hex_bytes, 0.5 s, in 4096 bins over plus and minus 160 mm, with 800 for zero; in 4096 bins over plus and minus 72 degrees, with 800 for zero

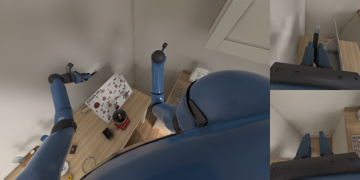R 192 481 627, 27 64 72, 94 -1 -35, 23. L -379 558 538, 50 53 68, 81 -1 -59, 13. Base. Camera 893, 0 82 57, 100 1 0

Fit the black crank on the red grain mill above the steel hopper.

800800800800800800C08800800800800800800FFF2756C4801
